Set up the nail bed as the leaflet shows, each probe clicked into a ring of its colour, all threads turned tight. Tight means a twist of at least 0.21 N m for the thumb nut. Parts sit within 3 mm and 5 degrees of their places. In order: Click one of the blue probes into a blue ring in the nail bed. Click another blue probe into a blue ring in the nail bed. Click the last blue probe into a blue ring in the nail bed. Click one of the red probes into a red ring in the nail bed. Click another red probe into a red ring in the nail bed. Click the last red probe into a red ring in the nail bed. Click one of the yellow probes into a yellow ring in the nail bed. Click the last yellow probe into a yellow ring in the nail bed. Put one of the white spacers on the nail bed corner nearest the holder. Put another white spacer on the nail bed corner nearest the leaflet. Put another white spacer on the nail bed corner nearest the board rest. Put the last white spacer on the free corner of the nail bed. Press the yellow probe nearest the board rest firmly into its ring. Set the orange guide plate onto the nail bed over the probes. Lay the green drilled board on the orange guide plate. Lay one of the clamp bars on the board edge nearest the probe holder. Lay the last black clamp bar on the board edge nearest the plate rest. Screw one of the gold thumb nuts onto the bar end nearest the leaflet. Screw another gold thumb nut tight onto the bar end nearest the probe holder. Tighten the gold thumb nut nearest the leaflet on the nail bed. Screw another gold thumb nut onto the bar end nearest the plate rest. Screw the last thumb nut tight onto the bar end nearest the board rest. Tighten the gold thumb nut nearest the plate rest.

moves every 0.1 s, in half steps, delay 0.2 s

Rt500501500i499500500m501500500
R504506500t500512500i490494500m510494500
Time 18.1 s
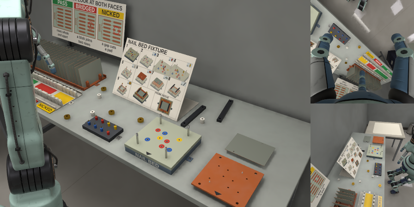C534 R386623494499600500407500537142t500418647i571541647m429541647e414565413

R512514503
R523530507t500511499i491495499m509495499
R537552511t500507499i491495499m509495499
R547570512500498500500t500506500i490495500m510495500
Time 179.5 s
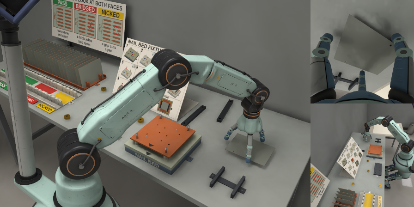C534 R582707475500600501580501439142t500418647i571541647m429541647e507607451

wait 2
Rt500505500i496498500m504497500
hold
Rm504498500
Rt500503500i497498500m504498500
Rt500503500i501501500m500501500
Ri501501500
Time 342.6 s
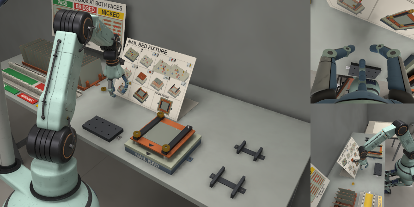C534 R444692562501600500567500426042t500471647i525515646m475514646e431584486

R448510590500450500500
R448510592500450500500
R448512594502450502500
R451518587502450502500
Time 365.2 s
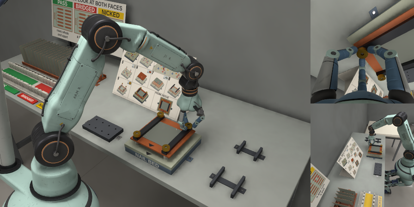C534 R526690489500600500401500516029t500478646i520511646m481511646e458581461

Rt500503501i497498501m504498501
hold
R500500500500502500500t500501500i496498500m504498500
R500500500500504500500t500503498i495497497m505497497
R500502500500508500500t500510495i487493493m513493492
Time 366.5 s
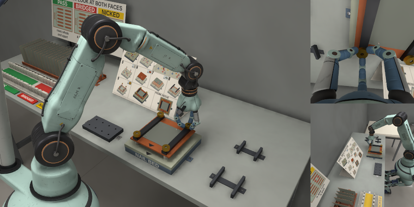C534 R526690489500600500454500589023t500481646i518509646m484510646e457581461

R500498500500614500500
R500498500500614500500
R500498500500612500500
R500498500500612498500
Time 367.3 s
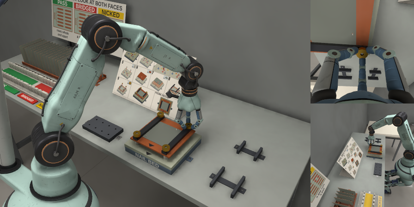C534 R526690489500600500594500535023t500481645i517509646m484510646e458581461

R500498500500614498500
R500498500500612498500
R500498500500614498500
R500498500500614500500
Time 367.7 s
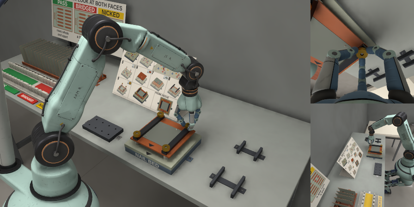C534 R526690489500600500588500453023t500481646i517510646m483509646e458582461

R500498500500612500500
R500498500500614500500
R500498500500614498500
R500498500500612498500
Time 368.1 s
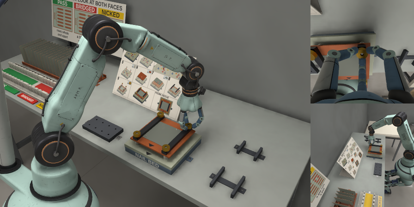C534 R526690489499600500523500403023t500481645i517510646m483509646e458582461

R500498500500614500500
R500498500500612500500
R500498500500604500500
R500498500500566500500
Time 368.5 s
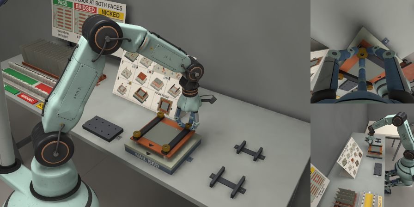C534 R526690489499600500442500418023t500481645i517510646m483509646e458582461

hold
hold
hold
Rt500508497i490494495m510493495
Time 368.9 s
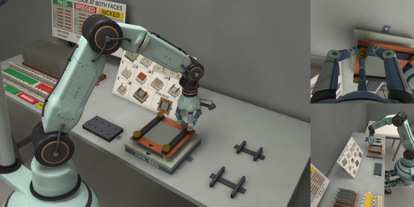C534 R526690489499600501415500447023t500481645i517510646m483509646e458582461

Rt500501500i499500500m501500500
R500498502498492500500t500498500i502501500m498501500
R500498502498478500500t500497500i502501500m498501500
R500498500500444500500
R500498500500410500500
R500500500500394500500i501500500m499501500
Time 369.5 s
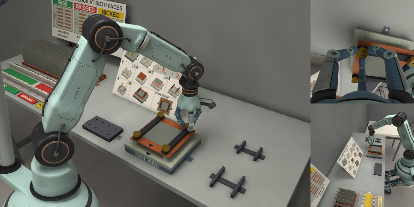C534 R526690489499600500420499440028t500478646i519512646m481510646e458582461

R500502500500388502500m499501500
R500502500500388502500
R500500500500388500500
R500498500500388500500t500499500i501501500m499501500
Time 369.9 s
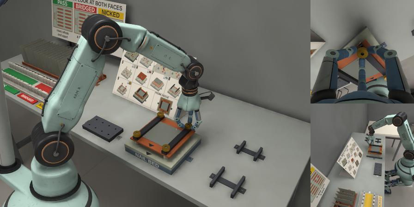C534 R526690489500600500481499402030t500477646i520512646m480511646e458582461

R500500500500388500500t500498500
R500502500500390502500i501501500
R500500500500390502500
R500500500500390502500i501500500
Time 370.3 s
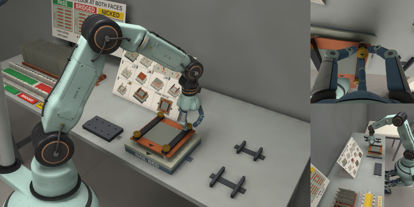C534 R526690489500600499560499420032t500476646i520512646m479512646e458581461

R500500498500390500500
R500500500500390500500
R500500500500388502500
R500500500500390502500
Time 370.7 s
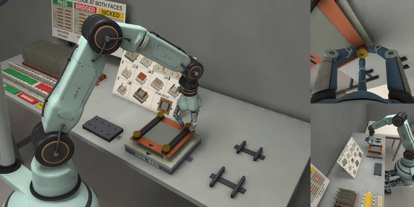C534 R526690489500600500600500490034t500475646i521512646m478512646e458581461

R500500500500390500500
R500500500500388500500
R500500500500390502500
R500500500500390502500
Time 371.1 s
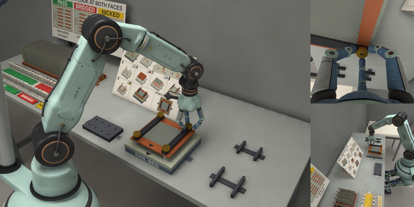C534 R526690489500600500574500567034t500475646i522512646m478512646e458581461

R500500500500390500500
R500500500500388500500
R500500500500388500500
R500500500500388500500
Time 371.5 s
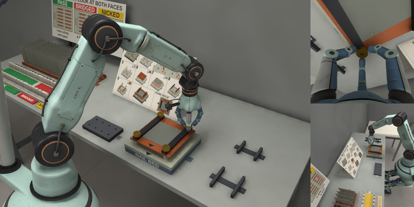C534 R526690489500600500501500600034t500475646i522512646m478512646e458581461

R500500500500390500500
R500500500500390500500
R500500500500396500500
R500500500500434500500
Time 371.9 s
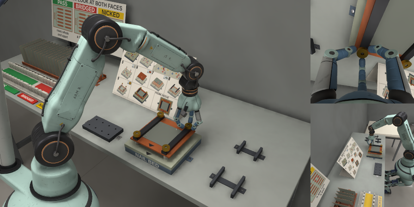C534 R526690489500600500427500568034t500475646i522512646m478512646e458581461

hold
hold
hold
Rt500503500i496498500m504498500
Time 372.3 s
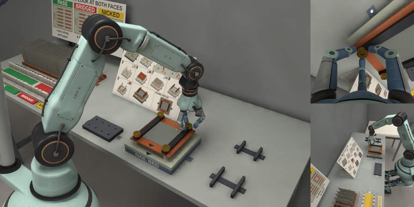C534 R526690489500600500403500524034t500475646i522512646m478512646e458581461

hold
Rt500503501m504498500
R500500500500504500500t500503501i501500500m504498500
R500500500500508500500t500504501i501500500m502499500
R500500500500520500500t500505500m500500499
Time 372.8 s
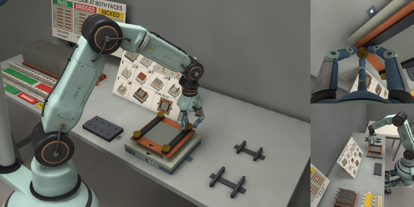C534 R526690489500600500403500525028t500478646i519511647m481511647e458581461

R500500500500556500500t500504498i494497498m505497497
R500500500500590500500t500510495i486493494m514491493
R498500500500608500500t500516492i479488489m521487488
R500500500500610500500t500517491i479488488m521486487
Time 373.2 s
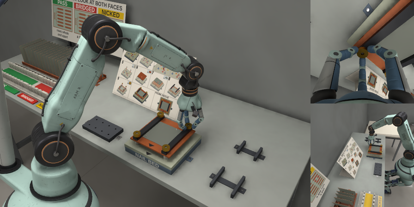C534 R526690489500600500410500544026t500480647i520511647m482511646e458581461

R500500498500612500500
R498498498500610500500i480489489m519486488
R498498500500610500500
R498498500500612500500
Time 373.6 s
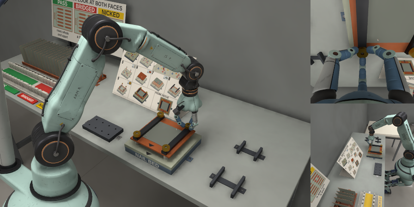C534 R526690489500600500471500596023t500481646i518510646m485510646e458581461

R500498500500612500500
R500498500500610500500
R500498500500610500500
R500498500500610498500
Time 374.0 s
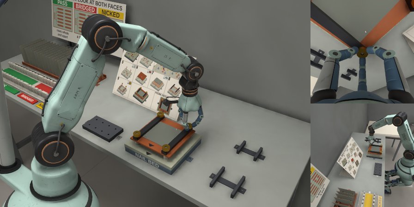C534 R526690489500600500551500586023t500481646i517510646m484510646e458581461

R500498502500612498500
R500498502500610500500
R500498502500612500500
R500498502500612500500
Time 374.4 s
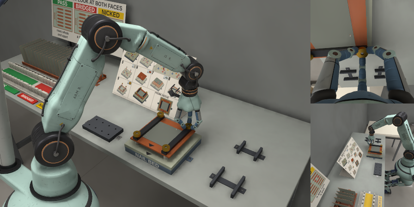C534 R526690489500600500598500520023t500481646i517510646m484510646e458581461

R500498502500610498500
R500498500500610498500
R502498502500610500500i482489489m519485488
R502498502500612500500
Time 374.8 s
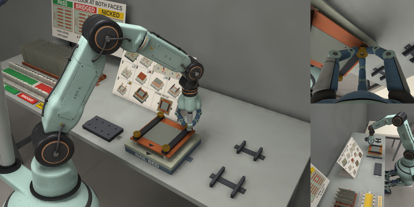C534 R526690489500600499580500440023t500481646i517510646m484510646e458582461

R502498500500610498500
R502498500500608498500
R502498500500610498500
R502498500500612498500
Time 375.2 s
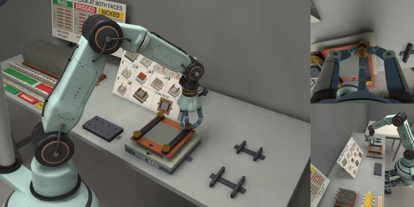C534 R526690489499600500510500401023t500481646i517510646m483509646e458582461

R502498500500612498500
R502498500500602500500
R502498500500564500500
hold
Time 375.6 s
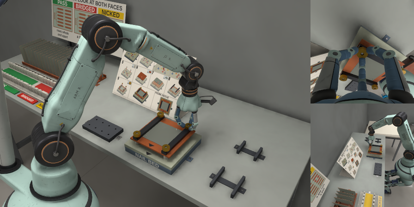C534 R526690489500600500434500425023t500481646i517510646m483509646e458581461

hold
R502498500500500500500
Rt500513494i486491493m514488492
Rt500504498i495497498m505496498
R502498500500498498500t500499500i501501500m499500500
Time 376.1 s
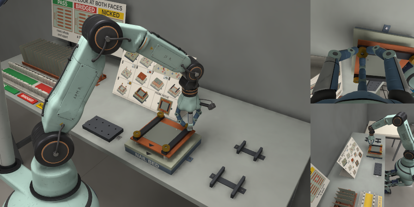C534 R526690489499600500415499447023t500481646i517510646m484510646e458582461

R502498498498490498500t500497500i502502500m497501500
R502500498498478500500t500496500i503502500m496502500
R500500500500446500500
R500500500500416500500i501500500
R500500500500402500500t500498500i501500500m499501500
